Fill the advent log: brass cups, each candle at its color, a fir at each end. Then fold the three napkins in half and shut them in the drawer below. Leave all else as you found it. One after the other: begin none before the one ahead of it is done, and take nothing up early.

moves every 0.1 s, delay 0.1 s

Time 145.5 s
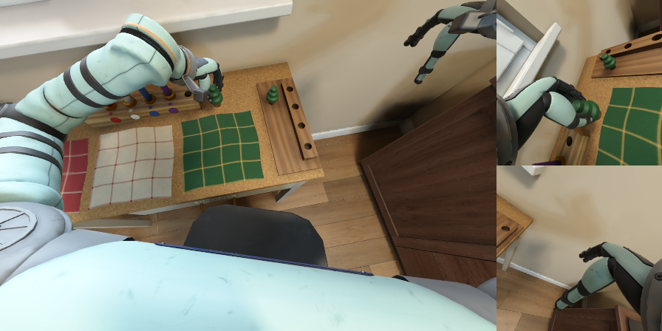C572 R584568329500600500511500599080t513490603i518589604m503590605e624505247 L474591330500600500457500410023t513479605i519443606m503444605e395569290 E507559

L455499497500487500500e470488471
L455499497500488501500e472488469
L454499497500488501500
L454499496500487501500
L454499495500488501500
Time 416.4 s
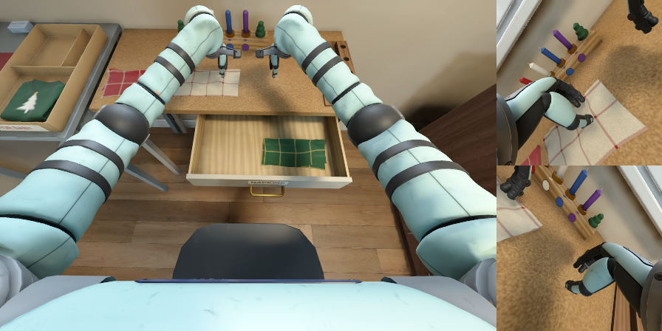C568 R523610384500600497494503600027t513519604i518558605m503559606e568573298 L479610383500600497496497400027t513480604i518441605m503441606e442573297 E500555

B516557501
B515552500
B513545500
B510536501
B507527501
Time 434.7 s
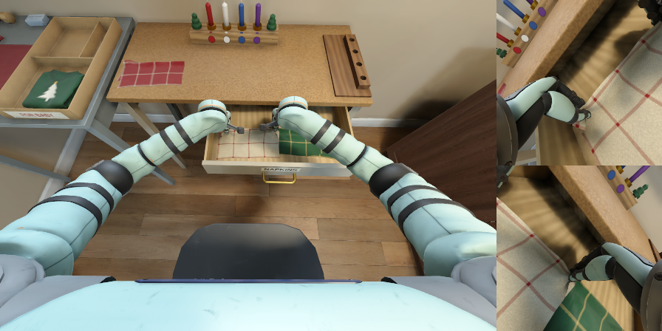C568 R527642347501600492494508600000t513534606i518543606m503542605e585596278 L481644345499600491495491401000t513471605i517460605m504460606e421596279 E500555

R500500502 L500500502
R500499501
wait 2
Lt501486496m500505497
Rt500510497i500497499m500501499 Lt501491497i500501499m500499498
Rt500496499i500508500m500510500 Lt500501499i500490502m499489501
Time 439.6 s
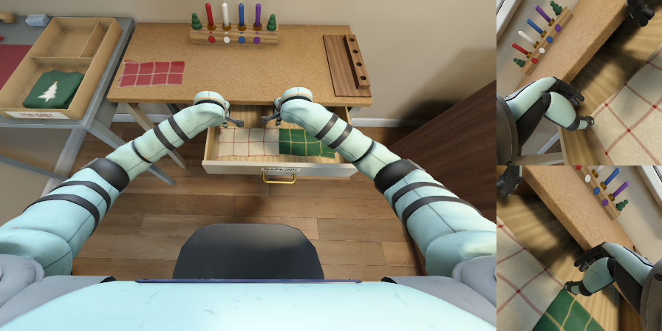C568 R527630349500600500494500600034t513516604i518563606m503563605e587594280 L481632347500600500495500400035t513484604i518437606m503437605e420595279 E500555

R500470498 L500469499e498490509
R500469499 L500467500e501490509
R499470504499500500500 L500469504499499500500e503489511
R498474509 L499472510
R499479518498499500500 L499478518498499500500
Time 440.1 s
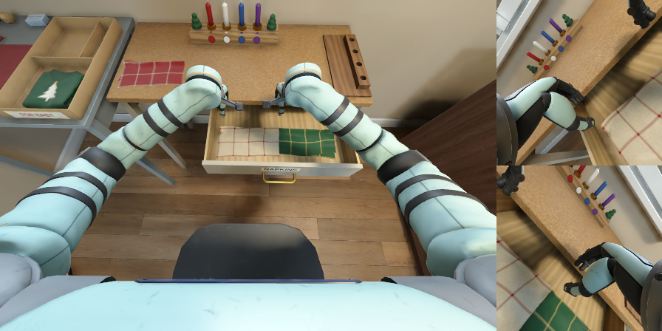C568 R527615350500600500494500600036t513515604i518564606m503564605e587590284 L481615349500600499496499400037t513485604i518436606m503436605e420590284 E500555

R499484525498499500500 L499483525498499500500
R499489528499499500500 L499488530498499500500
R499492529499499500500 L499492531
R499495530499500500500 L499495531500500500500
R499497530 L499497531500500500500
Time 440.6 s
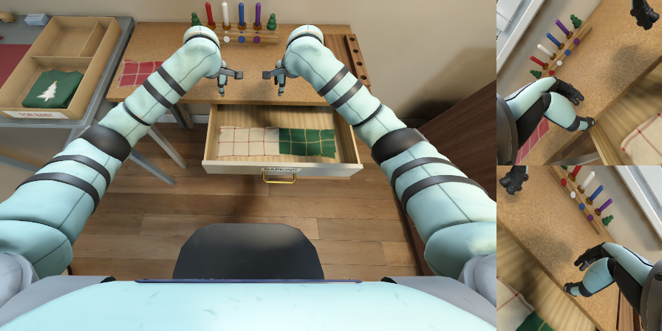C568 R526609365500600496493505600036t513515604i518564606m503564605e581582292 L480609364500600496497496400037t513485604i518436606m503436605e426581292 E500555

R499498525 L500498527500500500500
R500499519500500500500 L499499521
R499499512 L500499513
R500498507 L500498506500500500500
L500498502
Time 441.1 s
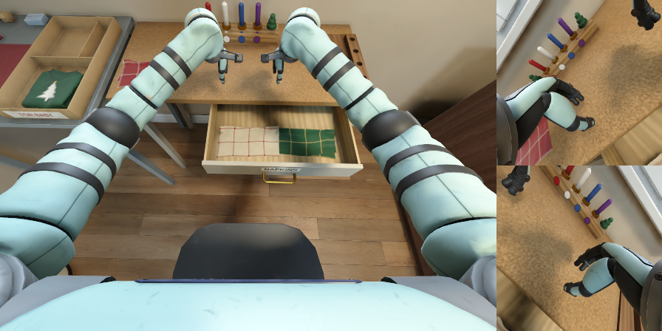C568 R526609376500600494493506600036t513515604i518564606m503564605e573575297 L480608376500600495497495400037t513485604i518436606m503436605e433574297 E500555

hold
hold
R500498499
B501505500
B503513500
B506523500
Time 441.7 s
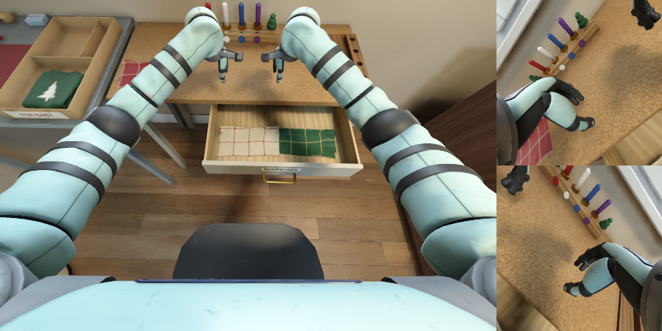C568 R525609377500600495493505600036t513515604i518564606m503564605e572575298 L480608377500600495497495400037t513485604i518436606m503436605e433574298 E500555

B509532500
B510540499
B512548499
B514554499
B515558500
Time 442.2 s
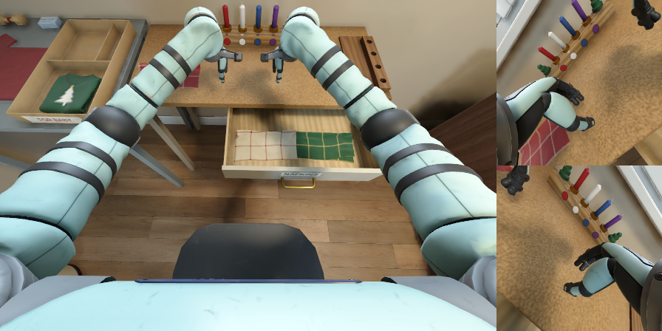C568 R525609377500600495493505600036t513515604i518564606m503564605e572575298 L480609377500600494497494400037t513485604i518436606m503436605e433574297 E500555

B515561500
L499498499 B516564499
B517565499
B517564500
B516561500
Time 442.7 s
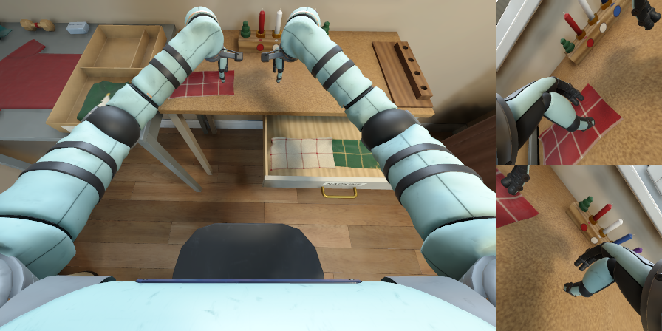C568 R526609377500600495493505600036t513515604i518564606m503564605e573575298 L480608377500600495497495400037t513485604i518436606m503436605e434574298 E500555

B514558499
B513553499
B512546500
B510539500
B508532500
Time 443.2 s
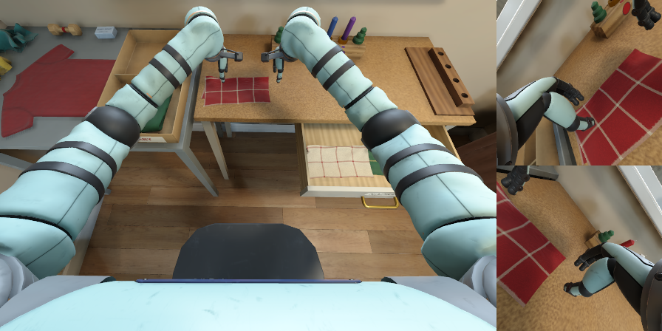C568 R526608377501600495493505600036t513515604i518564606m503564605e574575297 L481608377500600495497495400037t513485604i518436606m503436605e435574297 E500555

B506523500
B503513500
hold
hold
hold
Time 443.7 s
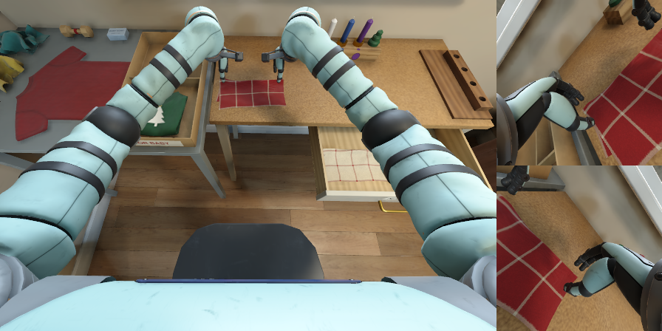C568 R527609377501600495493505600036t513515604i518564606m503564605e574575297 L481609377500600494497494400037t513485604i518436606m503436605e435574297 E500555

hold
hold
hold
hold
hold
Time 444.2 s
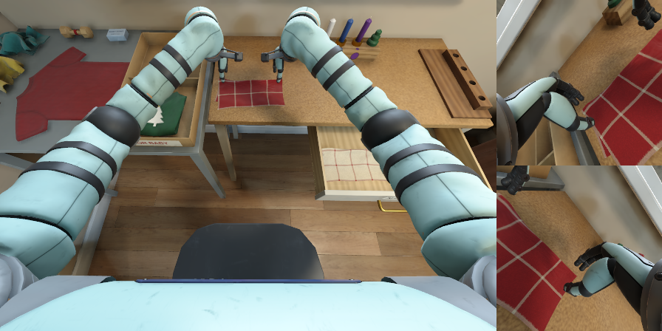C568 R526609377500600495493505600036t513515604i518564606m503564605e573575297 L480609377500600494497494400037t513485604i518436606m503436605e434574297 E500555

hold
hold
R500499499 L499499500t500502500i500498500m500498500
R500501500 L499501501501500500500
R500502502 L500502501
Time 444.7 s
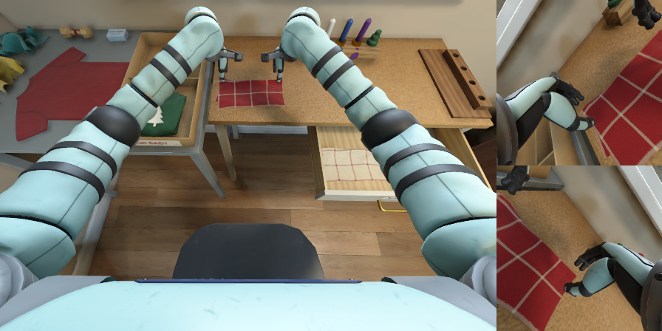C568 R526609377500600495493505600036t513515604i518564606m503564605e573575297 L480609377500600494497494400037t513486604i518436606m503436605e434574297 E500555

R500503502500501500500 L500503502502500500500
R500505503 L499505504
R500506504500501500500 L498507504502500500500
R501507504 L498507505503500500500
R501508504500501500500 L499507505503500500500
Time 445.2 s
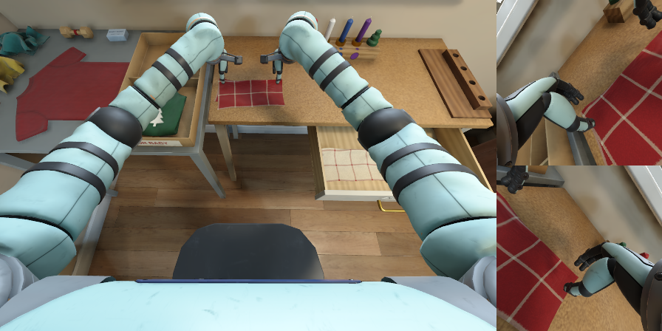C568 R526612380500600494494506600036t513515604i518564606m503564605e570574298 L480612380500600497497497400040t513487604i518434606m503434605e434574297 E500555

R500508503 L499508504503500500500
R500508502 L499509503
R501507501501501500500 L499508502
R500506500 L499506500501500500500
R500505499500500500500 L500505499
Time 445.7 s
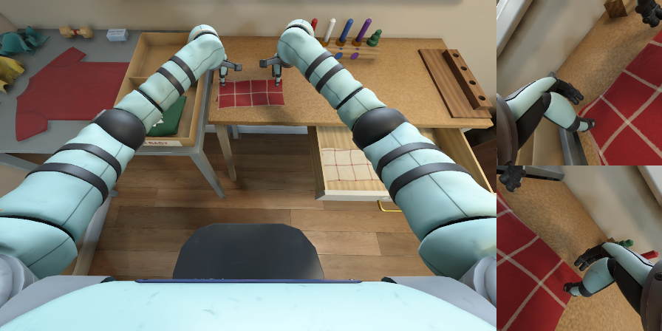C568 R526617382500600495496505600036t513515604i518564606m503564605e568575298 L479618383500600501497501400040t513487604i518434606m503434605e436575297 E500555

R500504498 L500504499
R500502498
L500500498
R500499498
hold
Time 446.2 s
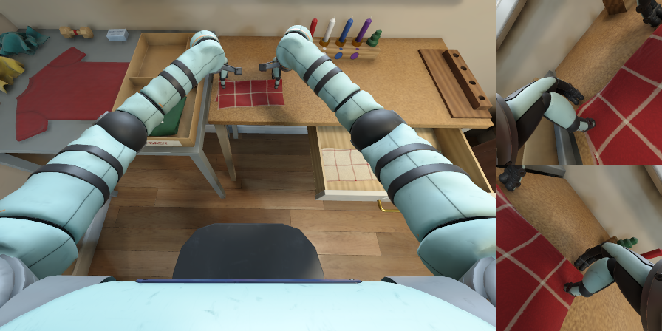C568 R526620382500600495496505600036t513515604i518564606m503564605e567575298 L479620383500600502497502400040t513487604i518434606m503434605e436576296 E500555

hold
R500498499t500503500i500497500m500497500 Lt500497500i500503500m500502500
Rt500506500i500494500m500495500 Lt500495500i500506500m500505500
Lt500495500
Rt500505500i500494500m500495500 Lt500495500i500506500m500504500
Rt500504500i500494500m500495500 Lt500496500i500506500m500504500
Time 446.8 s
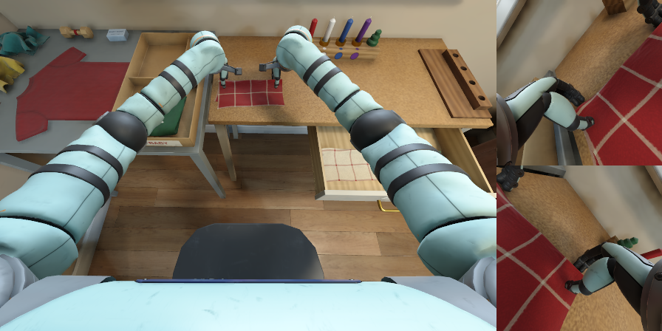C568 R526620382500600495496505600027t513520604i518559606m503559605e567575298 L479620383500600502497502400032t513483604i518440606m503439605e436576297 E500555

Rt500504500i500494500m500495500 Lt500496500i500506500m500504500
Rt500504500i500494500m500495500 Lt500496500i500506500m500504500
Rt500504500i500494500m500495500 Lt500495500i500506500m500504500
Rt500504500i500494500m500495500 Lt500495500i500506500m500504501
Rt500505500i500494500m500495500 Lt500495500i500507500m500504501
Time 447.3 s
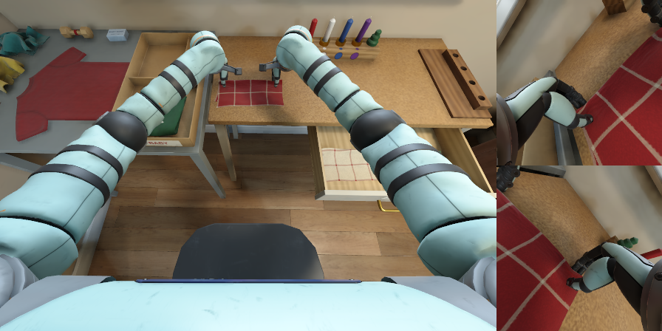C568 R526620382500600495496505600013t513525605i518550606m503552605e567575298 L479620383500600502497502400020t513479605i518448606m503444605e436576297 E500555

Rt500505500i500493500m500495500 Lt500495500i500507500m500505500
Rt500505500i500493499m500495500 Lt500494500i500507500m500506500
Rt500505500i500493498m500495500 Lt500494500i500508499m500506500
Rt500505500i500494498m500495500 Lt500494500i500508498m500506500
Rt500506500m500494500 Lt500493499m500506499
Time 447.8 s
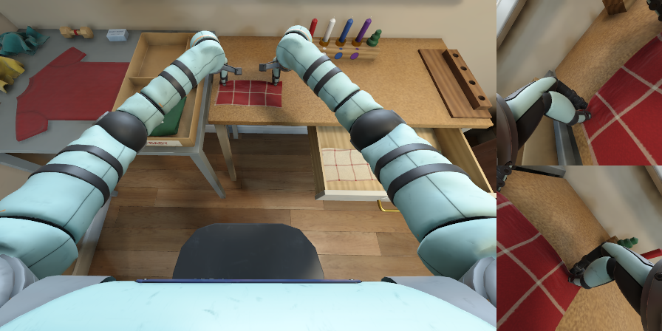C568 R526620382500600495496505600000t513531605i518542605m503545605e567575298 L479620383500600502497502400006t513473605i518457606m503452606e436576297 E500555

Rt500507500m500494500 Lt500493499m500506499
Rt500508499 Lt500496499m500506500
Rt500508498m501497499 Lt500497499i500501499m500505500
Rt501513495i498492497m501496497 Lt500495499i500502499m500501500
Rt501515494i498491496m501495497 Lt501490497i499505498m501501498
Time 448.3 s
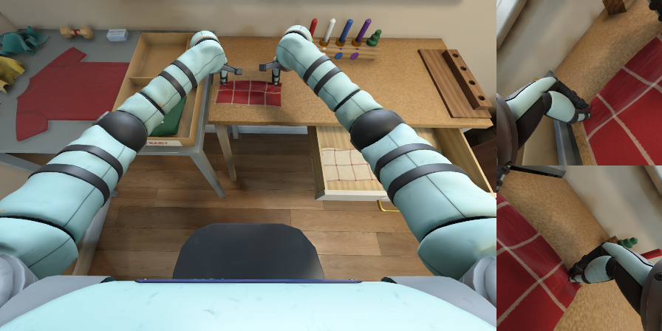C568 R526620382500600495496505600000t513533606i519542606m503541606e567575298 L479620383500600502497502400000t513472605i518459605m503459606e436576297 E500555

Lt501485496i499508497m501502498
hold
hold
hold
hold
R500495498 L500496498m500503499
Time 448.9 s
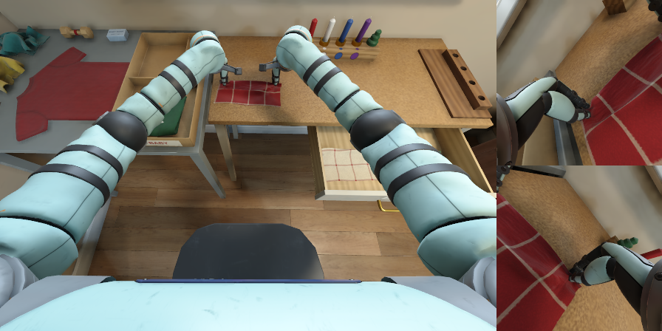C568 R526620382500600495496505600000t513533605i518542605m504540606e567575298 L479620383500600502497502400000t512471605i519460605m504458605e436576297 E500555

R500492498 L500493498
R500488497501500500500 L500489497t501486495m500504498
R500485496 L500485496499500500500
R501483495501500500500 L500483495
R501482494501500500500 L500482494t502486496
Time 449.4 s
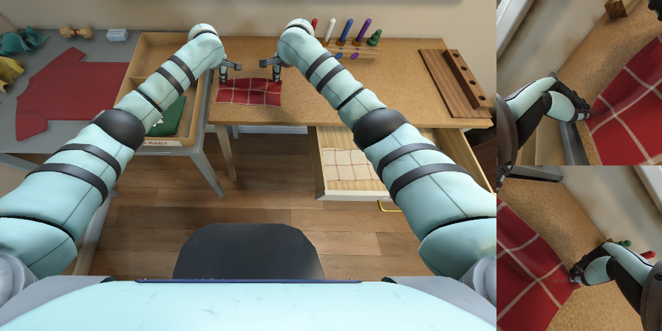C568 R526615381500600496496504600000t513533605i518542605m504540606e569575298 L479615382500600501497501400000t511470605i519461605m503459605e435576297 E500555

R500483493501500500500 L499482492
R500483492501500500500 L499482491499500500500
R500483491501500500500 L500483491
R500483490501500500500 L500483491
R500483490501500500500 L500483490
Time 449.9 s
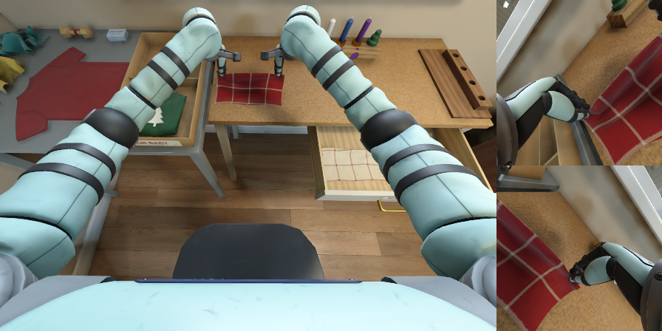C568 R526606378500600498496502600000t513533605i518542605m504540606e572575297 L479606378500600500497500400000t511470605i519461605m503459605e432575297 E500555

R500484490 L500483490
R500484490501500500500 L500484490
R500484490 L500484489e495496501
R500484489 L500485488
R499485488e505496501 L499485488
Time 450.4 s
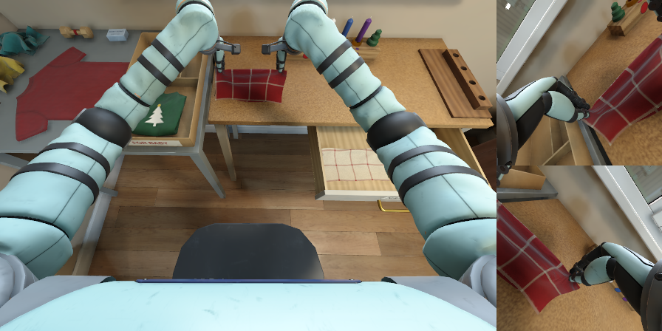C568 R526598373500600500496500600000t513533605i518542605m504540606e576575297 L479598373500600500497500400000t511469605i519461605m503459605e429574297 E500555

R500486487 L499486487
R500486487500500500500 L500487487
R500487487 L500487486
R500487486 L500487485
R500488485 L500488485
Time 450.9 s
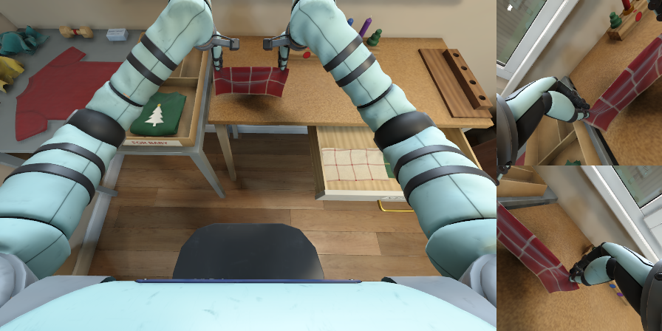C568 R526591366500600500496500600000t513533605i518542605m504540606e579574296 L479591366500600500497500400000t511469605i519461605m503459605e426574296 E500555

R500489485 L500489485
R500490485 L500490484
R500491484 L500491484
R500493483 L500492483
R500494483 L500493483
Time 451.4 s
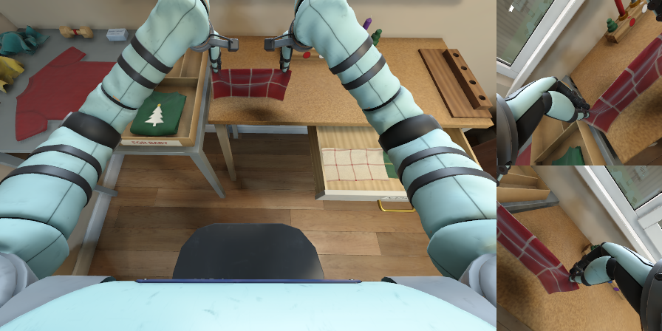C568 R526586358500600500496500600000t513533605i518542605m504540606e582575295 L479586358500600500497500400000t511469605i519461605m503459605e424574295 E500555

R500494485 L500495485
R500495488 L500496488
R500497492 L500497492
R500498495 L500497495
R500498497
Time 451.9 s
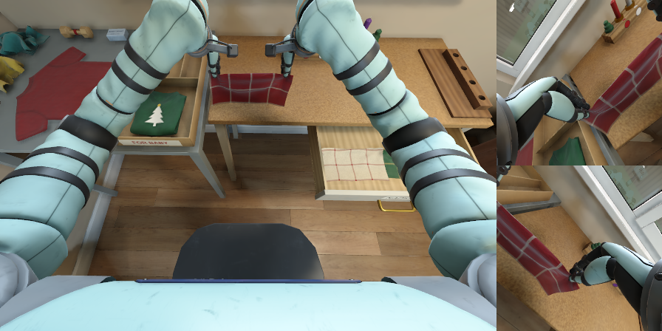C568 R526585352500600500496500600000t513533605i518542605m504540606e584575295 L479585352500600500497500400000t511469605i519461605m503459605e422575294 E500555

L500498498
hold
hold
hold
hold
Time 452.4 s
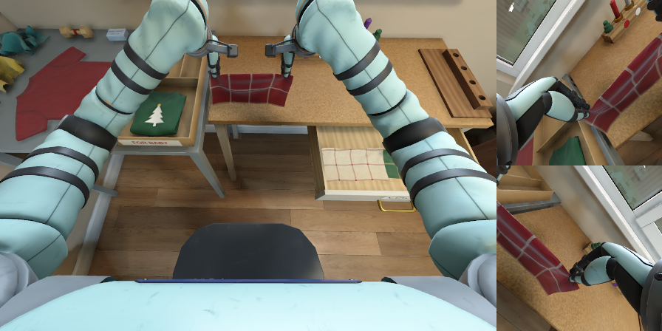C568 R526585352500600500496500600000t513533605i518542605m504540606e584575294 L479585351500600500497500400000t511469605i519461605m503459605e422575294 E500555

hold
B500499500
B498493500
B496484500
B494474500
B491465499
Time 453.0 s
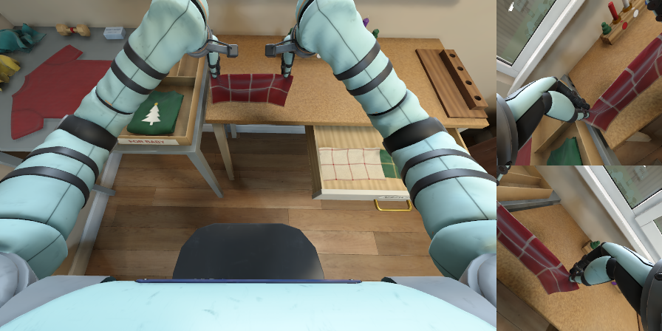C568 R527584351501600500496501600000t513533605i518542605m504540606e584575294 L480585351500600500497500400000t511469605i519461605m503459605e422575294 E500555

B489458499
B488451499
B486445499
B485441499
B484438499
